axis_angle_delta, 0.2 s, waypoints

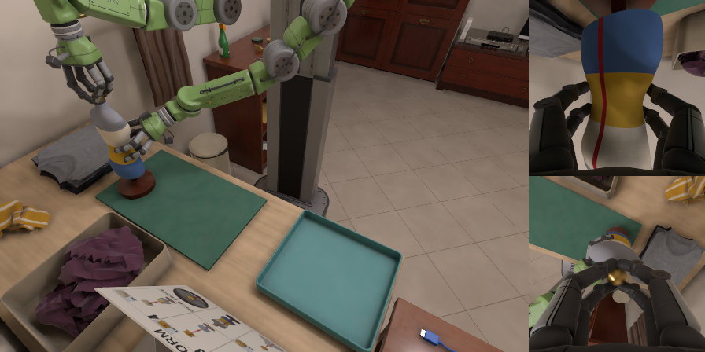R 564 -342 357, -1 0 -100, 28 -96 0, 0, tips 20 -6 145, 18 8 145, -18 7 145, -18 -8 145. L 562 -339 185, 76 -55 -35, 59 81 0, 75, tips 18 46 147, 18 -45 147, -18 -44 147, -18 37 147. Base. Camera 1015 364 739, -65 -31 -69, -43 90 -1

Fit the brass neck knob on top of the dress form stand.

right position: 0.1 0.0 0.0; rotation: -0.01 0.00 1.00 19.4; gripper: 2.3; thumb: -0.1 -1.4 0.2; index: 0.0 1.1 0.2; middle: 0.0 1.3 0.2; ring: 0.0 -1.1 0.2
left position: -0.1 0.1 0.0; rotation: -0.29 0.00 0.96 0.5; gripper: 6.1; thumb: 0.0 -1.3 -0.1; index: 0.0 1.9 -0.2; middle: 0.0 1.9 -0.2; ring: 0.0 -1.9 -0.4
base: 0.0 0.0 0.0
